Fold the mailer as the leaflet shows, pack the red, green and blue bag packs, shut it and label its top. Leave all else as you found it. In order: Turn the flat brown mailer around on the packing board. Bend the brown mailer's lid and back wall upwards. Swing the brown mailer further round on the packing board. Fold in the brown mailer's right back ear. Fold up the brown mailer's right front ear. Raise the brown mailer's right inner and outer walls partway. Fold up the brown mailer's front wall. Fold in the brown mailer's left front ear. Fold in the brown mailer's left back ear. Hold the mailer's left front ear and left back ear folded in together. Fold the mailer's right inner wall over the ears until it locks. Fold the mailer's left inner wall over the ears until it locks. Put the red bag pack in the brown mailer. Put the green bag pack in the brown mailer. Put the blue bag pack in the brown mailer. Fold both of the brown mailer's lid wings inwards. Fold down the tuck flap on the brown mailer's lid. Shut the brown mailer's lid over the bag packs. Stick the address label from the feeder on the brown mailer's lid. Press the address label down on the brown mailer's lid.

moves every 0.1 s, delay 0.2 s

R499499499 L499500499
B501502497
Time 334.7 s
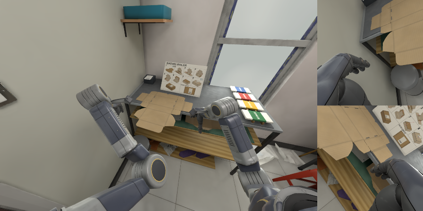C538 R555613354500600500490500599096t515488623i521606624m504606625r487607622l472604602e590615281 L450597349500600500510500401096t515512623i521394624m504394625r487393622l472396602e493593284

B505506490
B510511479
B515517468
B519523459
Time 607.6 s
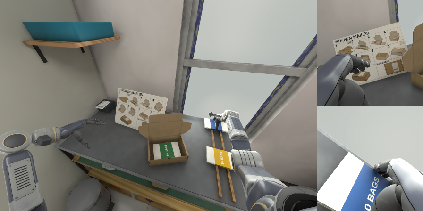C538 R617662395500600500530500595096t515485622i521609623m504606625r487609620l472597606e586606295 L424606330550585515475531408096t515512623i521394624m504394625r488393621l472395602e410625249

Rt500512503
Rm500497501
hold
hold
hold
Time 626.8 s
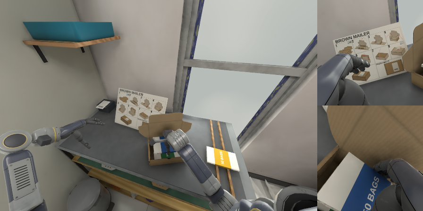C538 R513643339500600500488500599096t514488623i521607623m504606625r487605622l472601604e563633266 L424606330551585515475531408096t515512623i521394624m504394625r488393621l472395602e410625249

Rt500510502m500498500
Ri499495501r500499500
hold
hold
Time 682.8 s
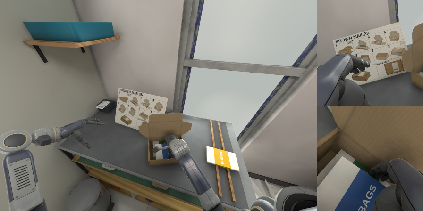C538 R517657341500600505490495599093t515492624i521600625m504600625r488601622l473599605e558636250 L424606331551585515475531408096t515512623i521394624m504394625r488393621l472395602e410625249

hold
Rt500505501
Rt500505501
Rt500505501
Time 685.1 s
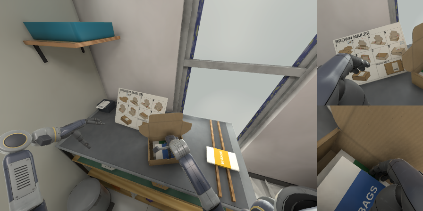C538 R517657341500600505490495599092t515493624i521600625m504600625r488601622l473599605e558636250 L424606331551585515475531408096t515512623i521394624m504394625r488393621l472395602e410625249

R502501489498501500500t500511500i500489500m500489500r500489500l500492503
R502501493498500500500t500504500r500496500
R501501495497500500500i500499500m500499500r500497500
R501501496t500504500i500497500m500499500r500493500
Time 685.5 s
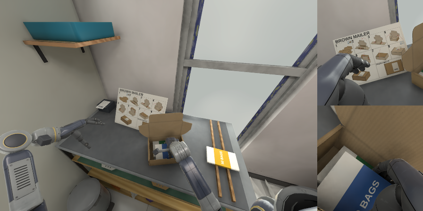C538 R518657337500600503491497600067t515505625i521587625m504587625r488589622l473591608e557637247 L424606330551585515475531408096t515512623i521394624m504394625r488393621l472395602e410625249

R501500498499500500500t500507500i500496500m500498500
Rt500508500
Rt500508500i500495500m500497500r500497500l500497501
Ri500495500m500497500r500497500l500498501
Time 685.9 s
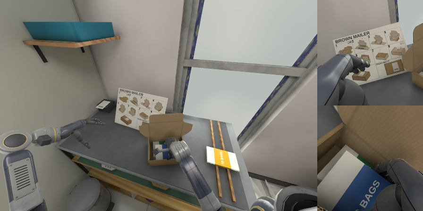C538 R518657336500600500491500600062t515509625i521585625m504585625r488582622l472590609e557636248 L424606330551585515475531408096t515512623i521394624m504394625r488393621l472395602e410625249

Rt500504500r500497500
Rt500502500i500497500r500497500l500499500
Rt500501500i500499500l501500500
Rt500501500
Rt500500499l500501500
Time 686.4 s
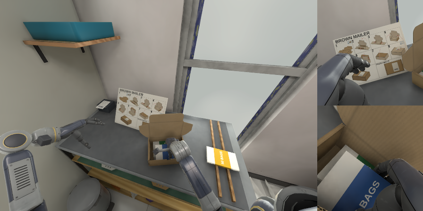C538 R518657336500600500491500600058t515510625i521583625m504582625r488578622l473590609e557636248 L424606330551585515475531408096t515512623i521394624m504394625r488393621l472395602e410625249

R500501498i499500500
Rt500499500m500501500
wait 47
R501497499497501500500
R501494499494502500500t501504500i501498500m500499500l499498501
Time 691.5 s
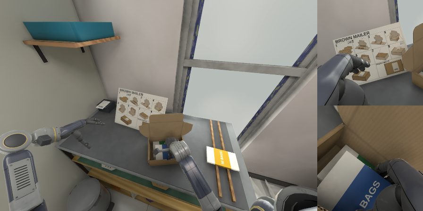C538 R517657336500600500491500600060t515509624i521584625m504583625r488578622l473591609e557636248 L424606330551585515475531408096t515512623i521394624m504394625r488393621l472395602e410625249

R501493498492502500500t500509500i500495500m500497500l500499500e513496527
R501493495491501500500t500510500i500494500r500499500
R502493494491500499500t500510499i500493500m500496500r500498500
R501496495t501509499i500492500m500494500r500496500
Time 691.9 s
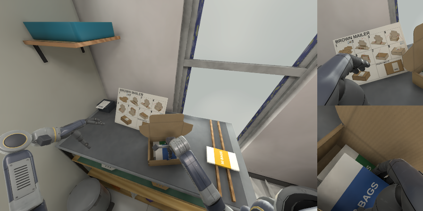C538 R518655335500599489493511599050t515516624i521580625m504581625r488578622l473588609e561635257 L424606330551585515475531408096t515512623i521394624m504394625r488393621l472395602e410625249

Rt501509498i500492499m500493499r500495500
Rt500509498i500492499m500493499r500494500l499503499
Rt500509498i500492499m500494499r500494500
Ri500493499m500495500r500495500
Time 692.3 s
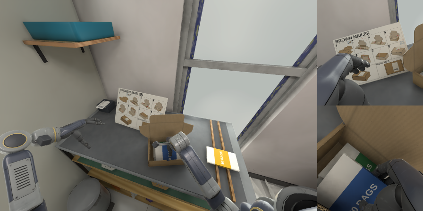C538 R518654334501599485493516599030t516527623i521571625m504573624r488572622l473587610e562634261 L424606330551585515475531408096t515512623i521394624m504394625r488393621l472395602e410625249

R501499499499500500500t500505500i500495500m500496500r500496500
R501497497497500500500t500505500i500496500m500497500r500496500
R501496496495500500500t500506499i500496500m500497500r500496500
R501495495493500500500t500507498i500495499m500496500r500496500
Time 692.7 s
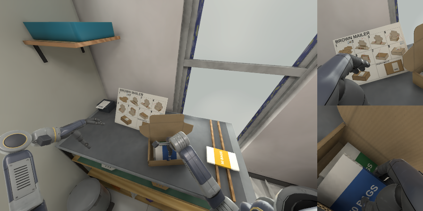C538 R518653333501598481493519598019t516532623i521565624m504568624r488566622l473587610e563634262 L424606330551585515475531408096t515512623i521394624m504394625r488393621l472395602e410625249

R501494494493500499500i500495499m500496500r500497500
R501494494494500499500t500505499i500496499r500497500
R501494494496500500500i500496500m500498500
R501495494497500500500m500498500r500497499
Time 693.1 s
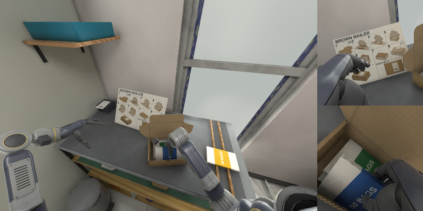C538 R518651331502596472493528596011t516536621i521562624m504564624r488563622l473587610e563632268 L424606330551585515475531408096t515512623i521394624m504394625r488393621l472395602e410625249

R501496495498500500500t501504499i500495499m500498500
Rt501505499i500495499m500497500
Rt501506499
Ri499495499
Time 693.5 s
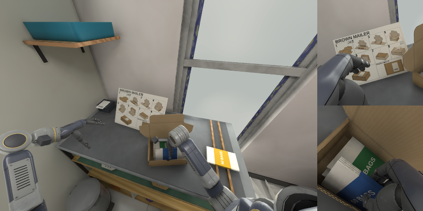C538 R518650329502595469493531595010t516536622i521561625m504561624r488561622l473587610e563632269 L424606330551585515475531408096t515512623i521394624m504394625r488393621l472395602e410625249

Rt500508498i499494498m500498499
Rm500497499
hold
Rt501508497
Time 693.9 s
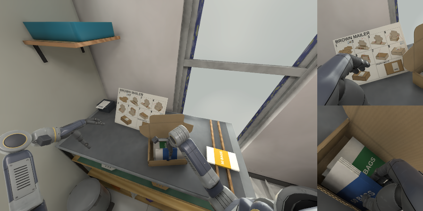C538 R518650329502595469493531595009t516537623i521560625m504561625r488561621l473587610e563632269 L424606330551585515475531408096t515512623i521394624m504394625r488393621l472395602e410625249

hold
Rt501509497
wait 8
Ri500494498r499500500
hold
hold
Rr500498499
hold
hold
hold
Rr501500500
hold
hold
hold
hold
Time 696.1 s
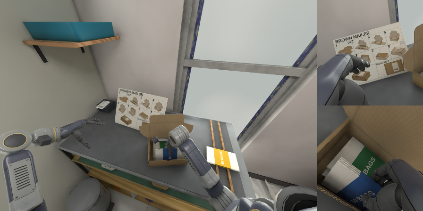C538 R518650329502595469493531595009t516537623i521560625m504560625r487561621l473588609e563632269 L424606330551585515475531408096t515512623i521394624m504394625r488393621l472395602e410625249

hold
hold
hold
hold
hold
hold
hold
hold
hold
hold
hold
hold
Rr499500500
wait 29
R501496500
R500493502
R500490503
R500487504
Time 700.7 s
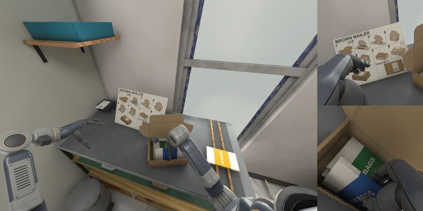C538 R518649330502595469493531595009t516537623i521560625m504560625r487561621l472588609e564631270 L424606330551585515475531408096t515512623i521394624m504394625r488393621l472395602e410625249

R500486505
R500486505
R499489507
R497492509
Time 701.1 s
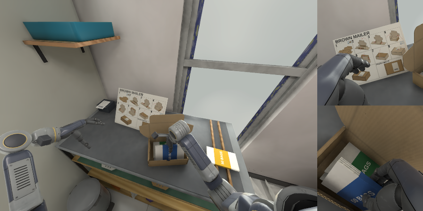C538 R518643332502595469493531595009t516537623i521560625m504560625r487561621l472588609e564629276 L424606330551585515475531408096t515512623i521394624m504394625r488393621l472395602e410625249

R496496511
R496499512
R496500510
R497500506
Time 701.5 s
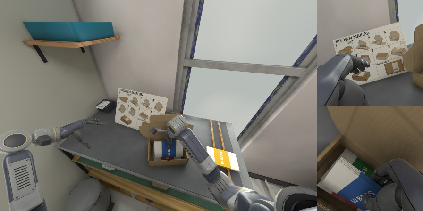C538 R516641337502595469493531595009t516537623i521560625m504560625r487561621l472588609e563626281 L424606330551585515475531408096t515512623i521394624m504394625r488393621l472395602e410625249

R499500503
hold
hold
hold
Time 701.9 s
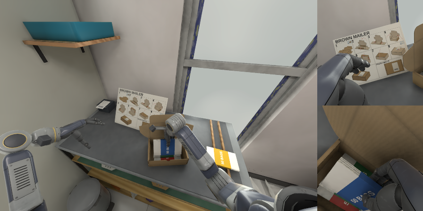C538 R515642339502595469493531595009t516537623i521560625m504560625r487561621l472588609e563626283 L424606330551585515475531408096t515512623i521394624m504394625r488393621l472395602e410625249

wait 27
R501501497
R500503495
R500503496
hold
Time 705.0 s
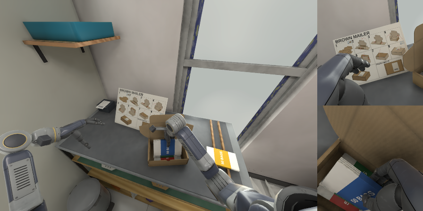C538 R515643338502595469493531595009t516537623i521560625m504560625r487561621l472588609e563626282 L424606330551585515475531408096t515512623i521394624m504394625r488393621l472395602e410625249

hold
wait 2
R500498498504501500500t500507498i500496499m500498500r500499500
R500498498508502501500t500502500i500499500m500499500r500499500l500501500
R501499499511502501500t500499500i500501500m500501500r500501500
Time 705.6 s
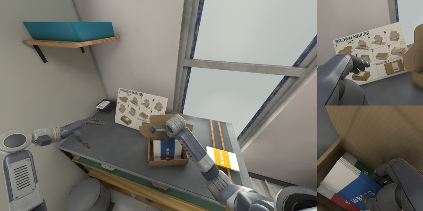C538 R515643338502595470493530595009t516537623i521560625m504561625r487561621l472588609e563627280 L424606330551585515475531408096t515512623i521394624m504394625r488393621l472395602e410625249

R501500500513501501500t500498500i500502500m500502500r500503500l500502499
R501500501514500501500t500497500i500503500m500504500r500504500l500503499
R500500502514500500500t500495500i500505500m500506500r500505500l500505498e502508478
R500499501514500500500t500485501i500513500m500513500r500510500l500508497
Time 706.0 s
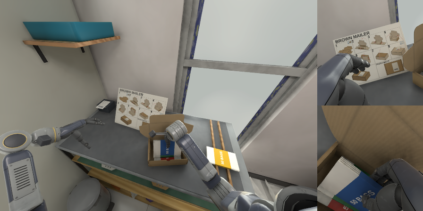C538 R514643339500599487495513599013t516535623i521563625m504562625r487563621l472589609e563631271 L424606330551585515475531408096t515512623i521394624m504394625r488393621l472395602e410625249

R501497500513500501500t500478501i500519500m500514500r500516500l501511495
R501495500512500501500m500515500l500512494
R500494500510500501500t500489500i500509500m500510500r500512500l500506497
R500493499507500501500t500495500l500501499
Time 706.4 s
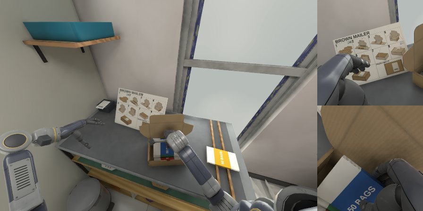C538 R514642340500600507495493600045t516517624i521579625m504576625r487576622l472599605e562634261 L424606330551585515475531408096t515512623i521394624m504394625r488393621l472395602e410625249

R501491499505500500500l500497501
R501489499503500500500l500497502
R501489499l500496502
R501493499l500496502
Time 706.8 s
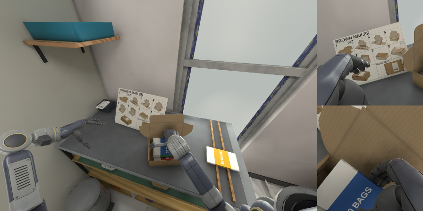C538 R514639341499599517495483598060t515510624i521584625m504584625r487585622l472601604e561635258 L424606330551585515475531408096t515512623i521394624m504394625r488393621l472395602e410625249

Rl500496502
Rl501493503
Rl500494503
Rl500494502
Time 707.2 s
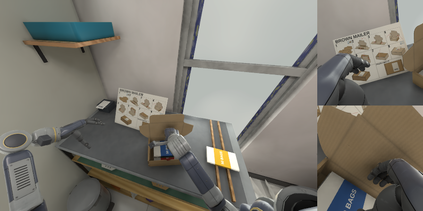C538 R514636341499598517495483598060t515509624i521584625m504584625r487585622l472597606e562635259 L424606330551585515475531408096t515512623i521394624m504394625r488393621l472395602e410625249

Rl500495501
hold
Rl500498500
hold
hold
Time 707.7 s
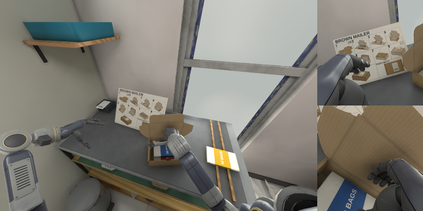C538 R514636341499598517495483598060t515509624i521584625m504584625r487585622l472587609e562635259 L424606330551585515475531408096t515512623i521394624m504394625r488393621l472395602e410625249

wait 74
R505499492t500506500i500494500m500494500r500494500l500493500 L499507506497498496500t500489501i500505501m500506500r500507500l500504502
R511499487t500512500i500488500m500488500r500488500l500487500 L498514513493496492500t500483501i500512501m500512500r500513500l500509505
R521500488498500500500t500512500i500488500m500488500r500488500l500488500 L498517515492495491500t499484501i500513501m500512500r500513500
R532502492496500500500t500511500i500490500m500493500r500490500l500495500 L498516515493495491500t499486500i500511500m500512500r500513500l500506503
R544503493495500499500t500502500i500495500m500495500l500496500 L499510509496497495500t500487500i500511500m500512500r500513500l501509503
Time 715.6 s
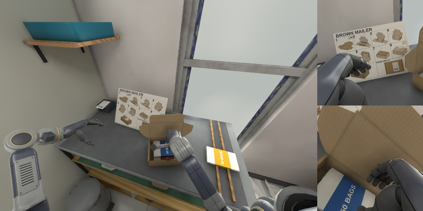C538 R519636337499599516495484599040t515519624i521574625m504574625r487575622l472575609e560636252 L423611335558581511482526405077t515497624i521406626m504405625r488405621l472403606e411625250

R551503492494500499500t499502500i500497500r500497500 Lt500487500i500511500m500512500r500513500l500511502
R554502490493500500500m500499500 L501499499t500488500i500511500m500512500r500512500l500511501
R554500488494501501500t500508498i500495499m500498499 Lt500490500i500511500m500512500r500512500l500513500
R550494483497505504500t500501500i500499500m500499500 L501500499500500500500t500493500i500512500m500512500r500511500l500513500
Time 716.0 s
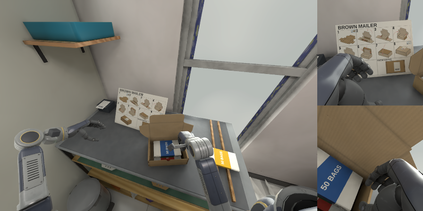C538 R540638333499600507495493600031t515523624i521569625m504569625r487569622l472571609e555637244 L423613338561578510486523404048t515482624i521419626m504419625r488421621l472415609e411625251

R544486477500508507500t501507499i500496499m500497500 Lt500499500i500503500m500501500r500504500l500507500
R533478473502510510500t500498501i500502501m500500501 Lt501487497i500507498m500503499r500503500l500505500
R522472473504509513500 Lt500501500i500502500m500501500
R516468485503502514500m500501500 Lt501491498i500508499m500505499
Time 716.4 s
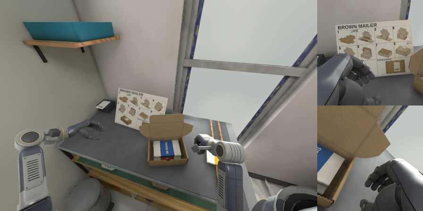C538 R559631323487599508508493599024t515528624i521567625m504567625r487569622l472571609e551637241 L423614338561578509486523404027t515471623i521431625m504428625r488430621l472428609e411625251

R513467499500493514500i500501500e550497532 Lt500504502i500500501m499502501
R512472510497487512500e562491537 L501499500t500496500i500502500m500501500
R511477514497485510500e555486534 Lt499505501i500498500m500501500
R506481514498486508500 Lt500503500m500501500
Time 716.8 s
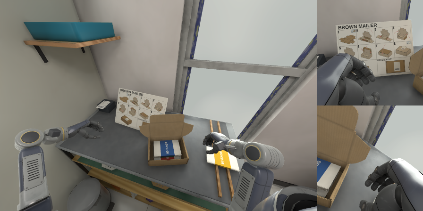C538 R563619323470595507501493600028t515525624i521568626m504568625r487569622l472571609e566635251 L423614338561578509486523404024t515471624i521433625m504431625r488431621l472429609e411625251

R503486511498488506500
R501492506499493503500
hold
hold
